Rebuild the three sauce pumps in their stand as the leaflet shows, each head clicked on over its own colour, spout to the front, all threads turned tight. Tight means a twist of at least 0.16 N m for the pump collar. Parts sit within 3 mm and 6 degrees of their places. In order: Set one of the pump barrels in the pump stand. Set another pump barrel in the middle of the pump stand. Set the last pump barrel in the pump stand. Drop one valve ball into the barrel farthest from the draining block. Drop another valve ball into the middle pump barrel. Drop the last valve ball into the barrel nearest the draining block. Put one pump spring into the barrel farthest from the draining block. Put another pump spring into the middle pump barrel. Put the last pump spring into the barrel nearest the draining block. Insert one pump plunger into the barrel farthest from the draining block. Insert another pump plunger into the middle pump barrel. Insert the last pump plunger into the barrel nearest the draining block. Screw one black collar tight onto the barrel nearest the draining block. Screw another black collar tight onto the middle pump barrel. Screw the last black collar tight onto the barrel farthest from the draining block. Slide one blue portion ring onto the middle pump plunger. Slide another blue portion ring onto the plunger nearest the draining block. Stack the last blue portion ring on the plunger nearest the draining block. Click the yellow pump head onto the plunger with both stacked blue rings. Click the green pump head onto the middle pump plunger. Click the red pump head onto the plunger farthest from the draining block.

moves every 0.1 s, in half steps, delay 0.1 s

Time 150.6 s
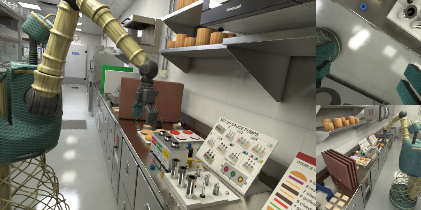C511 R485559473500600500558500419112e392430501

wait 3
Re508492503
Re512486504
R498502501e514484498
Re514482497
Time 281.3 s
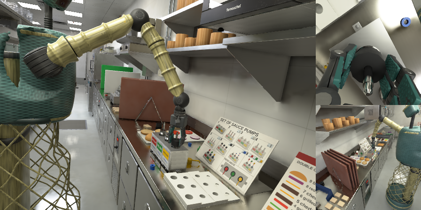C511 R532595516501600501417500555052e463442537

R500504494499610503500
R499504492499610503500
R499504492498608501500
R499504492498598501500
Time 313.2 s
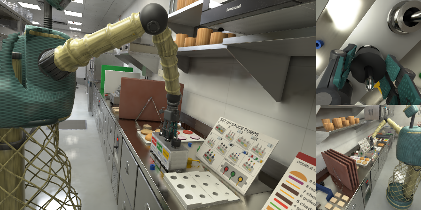C511 R524595538501600500580499561052e485453461

R498504501499610503500
R497504499500610504500
R496504500500608504500e495466558
R496504500500608504500
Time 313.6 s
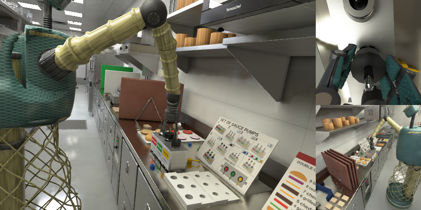C511 R524595538501600501599499483052e484444473

R496504500500610504500e492470566
R496504500500610504500
R496504500500608504500e492476570
R496504500500608504500
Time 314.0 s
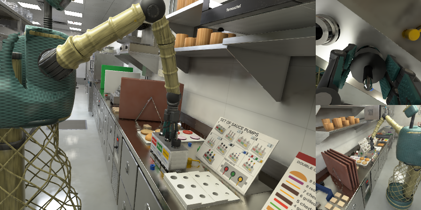C511 R524595538501600501554500416052e482436488

R496504500500610504500e491482568
R496504500499608503500
R496504500499608503500
R496504500499610503500e488494561
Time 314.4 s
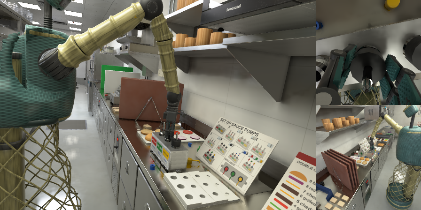C511 R524595538501600500476500403052e479431504

R497504499499610503500
R497506497501608502500
R497506499499610503500
R497506499499608503500
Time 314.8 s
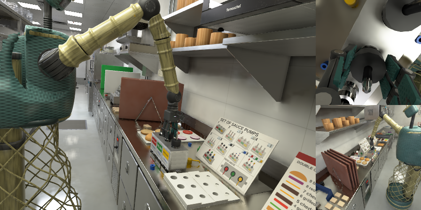C511 R524595538501600501412501452052e476429517

R497506499499608503500
R498506496499608503500e489506563
R498506496499610503500
R498506496499608503500e487512564
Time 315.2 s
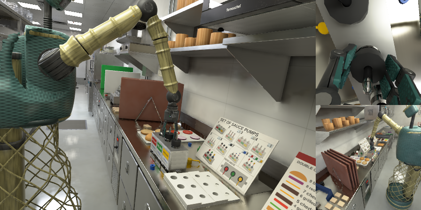C511 R524595538501600501405501531052e472429530

R498506496499608503500
R498506496499610503500e485518569
R500506494499610503500
R500506494499600503500e478528584
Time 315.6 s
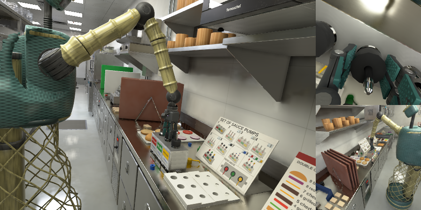C511 R523595539501600501458500591052e469431544

R499506492498586501513e470540607
R500506494498558501500e474538590
R500506494498526501500
hold
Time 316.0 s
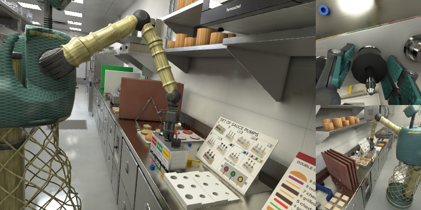C511 R523595538500600501519499598065e463437562

hold
R498500501498470501500
R497498503500426500500
R498498501500400500500
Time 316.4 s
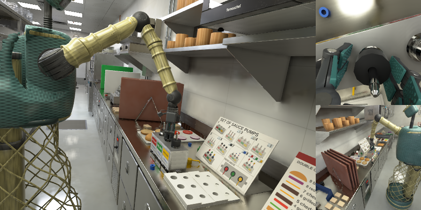C511 R523596538500600500514500599066e463437562

R501498497500392500500
R500500500500392500500
R500498504502394499500
R500498504501394502500e522486426
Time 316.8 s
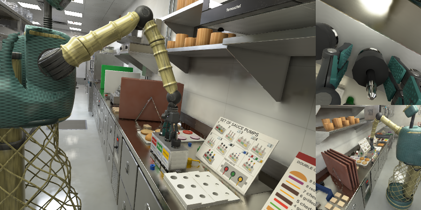C511 R524596538500600500440500580066e468432549

R498500501501392502500
R500500500502394499500
R500500500502396499500
R499498503500394500500
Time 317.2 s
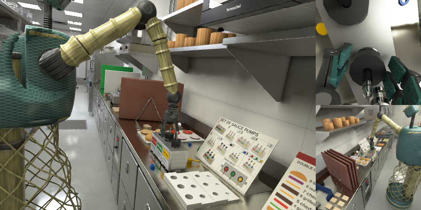C511 R524596538500600500401500511066e472430533

R499498503500394500500
R499498503500394500500
R498500501502394499500
R500500500502392499500e517506430
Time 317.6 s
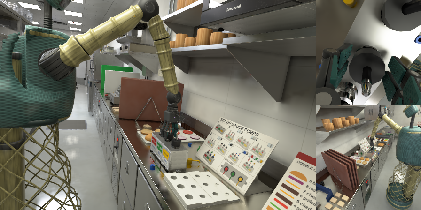C511 R523596538500600500424500435066e475429522

R498500501500394500500
R499498503500396500500
R499498503500394500500e516514427
R499498503502394499500
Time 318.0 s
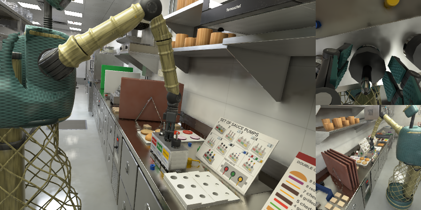C511 R523596538500600500495500400066e479431508

R500500500502392499500
R500500500501394497500
R498500501501392497500e512530424
R497498503500394500500
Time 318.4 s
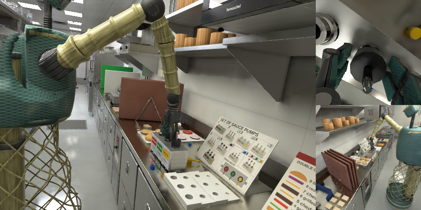C511 R524596538500600500570500428066e482436491

R498498501500392500500
R500500500501394497500e511538431
R498500501501394497500
R498498501500394500500
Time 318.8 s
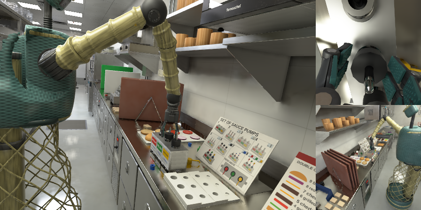C511 R524596538500600500600500501066e484444475

R499498503500392500500e505542444
R499500503502394499500
R498500501501394497500
R500500500501392497500e503534460
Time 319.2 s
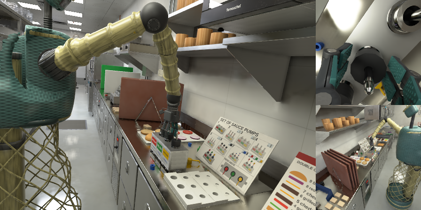C511 R523596538500600500568500573066e486452463

R498498501500394500500
R498498501500396500500
R499500503501396497500e501530471
R498500501501396497500
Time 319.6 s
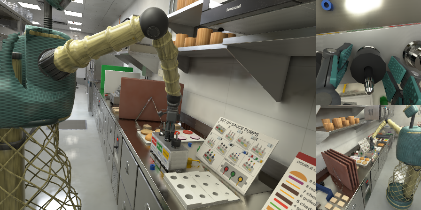C511 R524595538500600500495500600066e486458456

R500498500502396499500
R500498500500418500500e501520482
R499500503500458500500
hold
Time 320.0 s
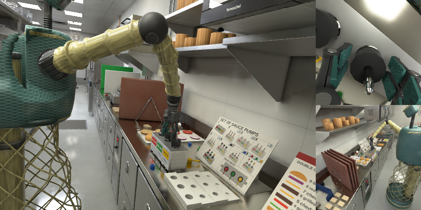C511 R524595538500600500429500571066e486464451

hold
hold
R500496500500492500500
R500494500499484498474
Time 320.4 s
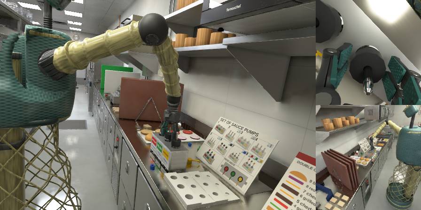C511 R524596538500600500425500567066e486464451

R501496502499488498500
R499498503500494500500
hold
R499498503500508500500
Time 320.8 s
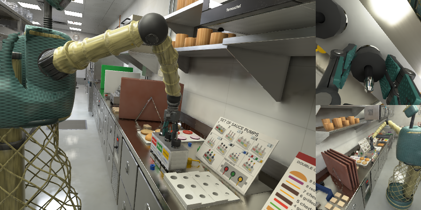C511 R524595538500600500420500561053e486464450

R498500501500544500500
R499500503501582502500e500486511
R499500503501598502500
R499500503501600502500e499480518
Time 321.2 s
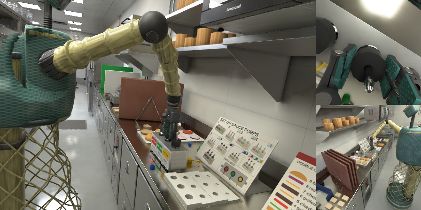C511 R524595538500600500452500588052e486462452

R499500503501604502500
R498500501501606502500e497474525
R498500501501608502500e498474527
R498500501501606502500
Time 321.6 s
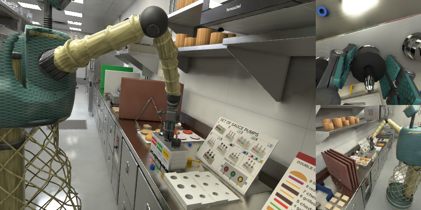C511 R524595538500600500528500596052e486456458

R498500501501608502500e498470538
R499500503499608503500
R498500501499608503500e495466547
R498500501499608503500
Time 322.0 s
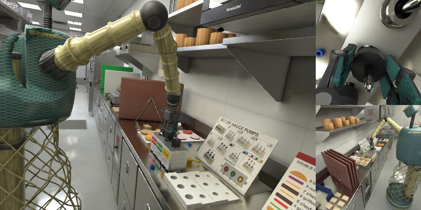C511 R524595538501600501589499546052e485449466

R498502501499608503500e495466556
R498502501499606503500
R498502501500606504500
R498502501500608504500e492472566
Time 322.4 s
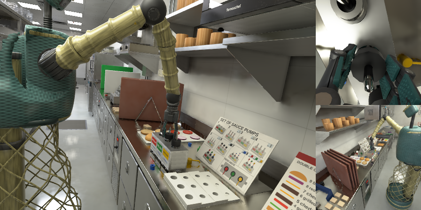C511 R524595538502600501594499467052e483441479

R498502501500608504500
R498502501500608504500
R498502501502608504500e491482562
R498502501501606502500
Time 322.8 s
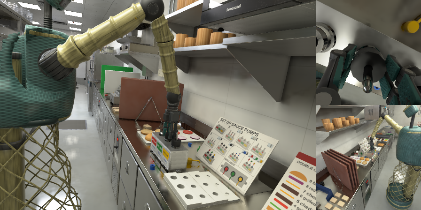C511 R524595538501600500540500408052e481434496

R497502499501606502500
R497502499501606502500e488492556
R499502498501606502500
R499502498501608502500
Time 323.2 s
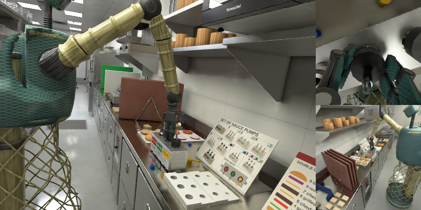C511 R524595538500600500462500408052e478430510

R499502498498608501500
R499502498498606501500e487498559
R499502498498608501500
R498504496498606501500
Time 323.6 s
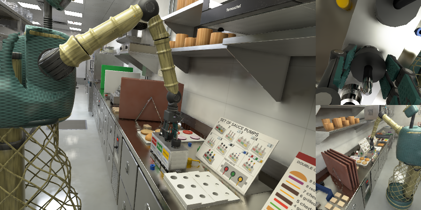C511 R524595538500600501406501465052e475429523

R498504496498606501500
R500504496499608503500
R500504496499606503500
R500504496499606503500e484514562
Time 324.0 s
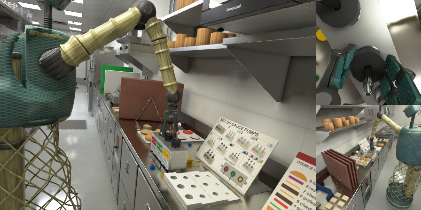C511 R524595539501600501410500544052e471430536

R500504496499608503500
R500504494499606503500
R500504494500594500500
R500504494500580500513
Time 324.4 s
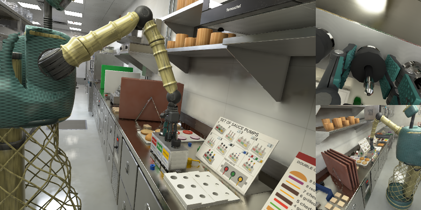C511 R524595539500600500469500595052e467433551

R500504494498550501500e493514531
hold
R499500498500502500500
R498498501500496500500
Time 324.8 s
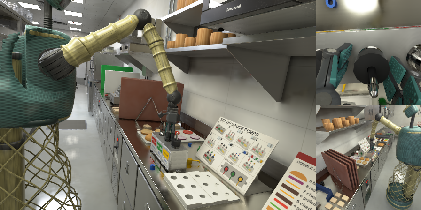C511 R524596538500600500499500600066e465435557

R499498503500464500500
R499500503500422500500
R500500500500398500500
R502498499500392500500
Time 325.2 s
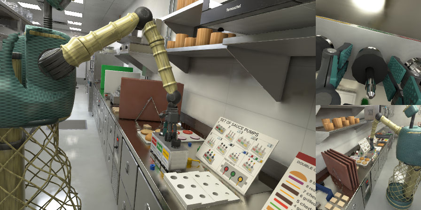C511 R524596538500600500461500592066e467434552

R501498502501394502500
R497498503501394502500
R499498503502392499500
R501500502502394499500
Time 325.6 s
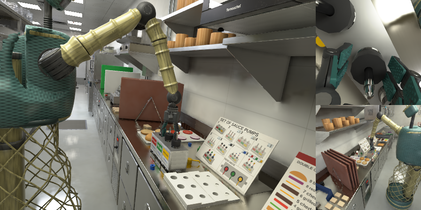C511 R524596538500600500406500534066e471431539

R500500500500396500500e518498439
R498500501500396500500
R499498503500396500500
R499498503500394500500
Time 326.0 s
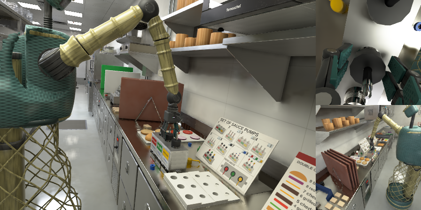C511 R524596538500600500410500457066e475430525

R499498503500394500500
R498500501500396500500e516508433
R498500501500396500500
R498500501502394499500
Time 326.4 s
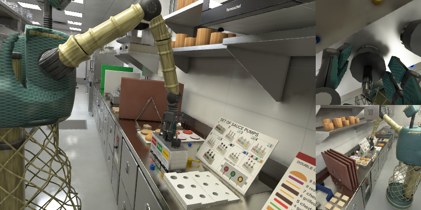C511 R524596538500600500469500405066e478430513

R498498501502394499500
R498498501500396500500
R501498502500396500500
R501500502502394499500e515530420
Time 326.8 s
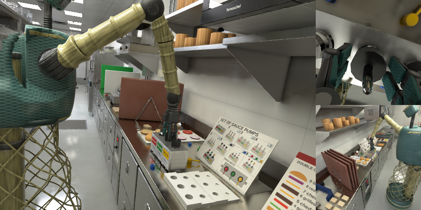C511 R524596538500600500547500412066e481434498

R498500501502396499500e513532419
R497500499499394498500
R498498501499394498500e510536429
R499498503502396499500
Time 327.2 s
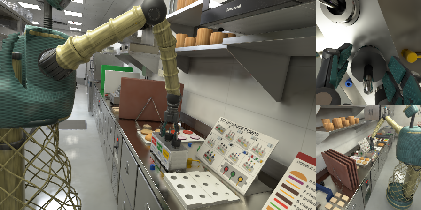C511 R524596538500600500596500473066e483440482

R498500501502396499500
R500500500499398498500
R500500500499430498500e503526464
R499498503500474500500
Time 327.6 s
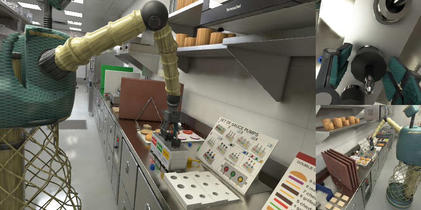C511 R524596538500600500588500547066e485448468

hold
hold
R498502501500490500500
R498502501500480500474
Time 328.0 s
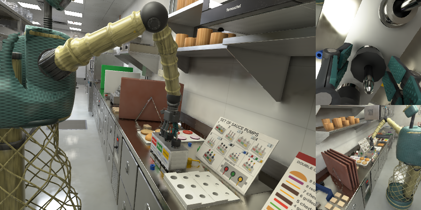C511 R524596538500600500585500552066e485450466

R498500501500484500500
hold
hold
R498498501500508500500
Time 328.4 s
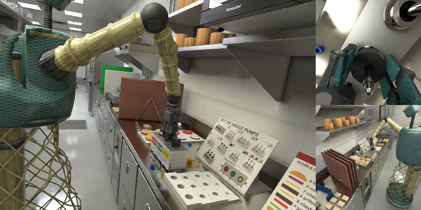C511 R524596538500600500580500560052e486451465

R498500501500546500500
R498500501501588502500e496470538
R498500501501606502500e494466550
R498500501499610503500e493464557
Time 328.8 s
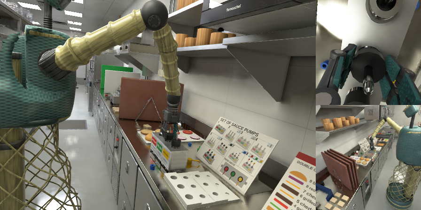C511 R524596538500600501598500520052e485448469

R498500501499610503500
R498500501499608503500e493466568
R498500501497610503500
R497500499500610504500
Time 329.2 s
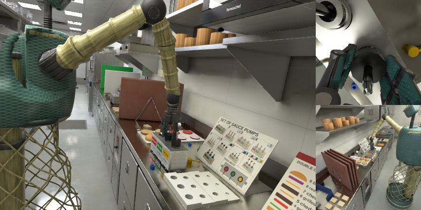C511 R524596538501600501581499441052e483439484

R497500499500610504500e488478567
R497500499499610503500
R497502499499610503500e488484567
R497502499499608503500
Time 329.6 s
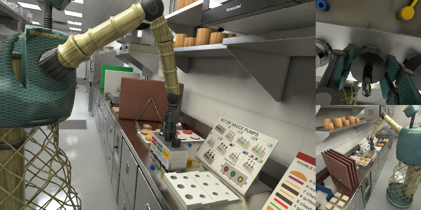C511 R524596538500600500511500401052e480433501

R497502499499608503500
R497502499499610503500
R497502499498608501500e486494562
R497502499498608501500
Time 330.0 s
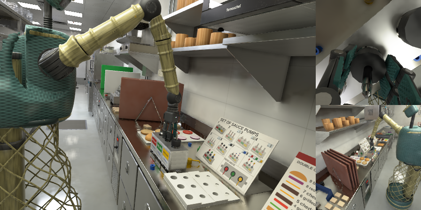C511 R524596538500600501435501424052e477430514

R497502499499608503500
R499502498499608503500
R499502498499610503500
R499502498499610503500
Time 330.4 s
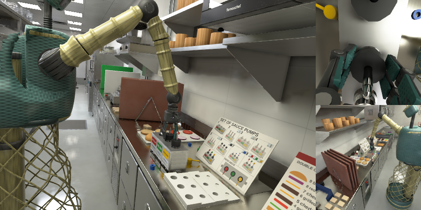C511 R524596538501600501400501496052e474430527

R498502496499610503500e484510567
R498502496499606503500
R500502496499584503500e489512552
R500502496499556503500
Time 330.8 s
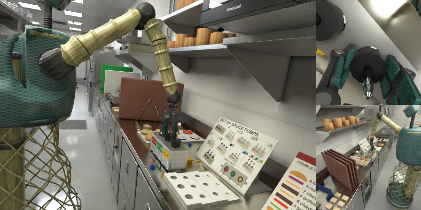C511 R523596539501600501427500568052e470431541

R500502496499542503500
R503502497498534501500
R503502497497520499500
R500502496499506498500
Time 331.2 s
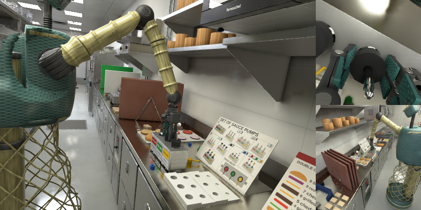C511 R523596539500600501449499586052e469432547

hold
hold
R500502496498502501516
hold
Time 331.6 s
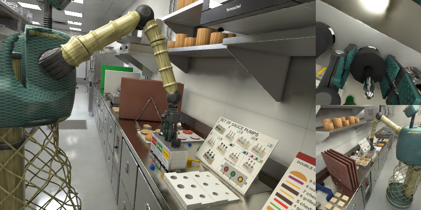C511 R524596539500600501449499586051e469432547

hold
hold
hold
hold
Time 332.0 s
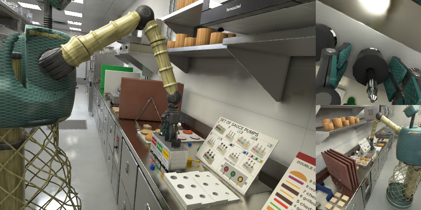C511 R524597538500600500450500587068e469433548

hold
R500464500
R500426500
R494400502500496500500e441436498
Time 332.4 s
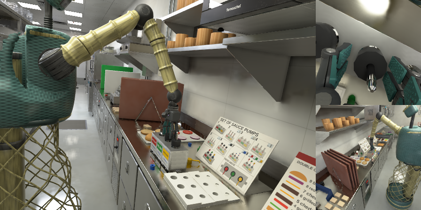C511 R524592538500600500450500587068e467431548

R489394509500488500500
R474404526500472500500
R453420545500456500504
R437438562499444503500
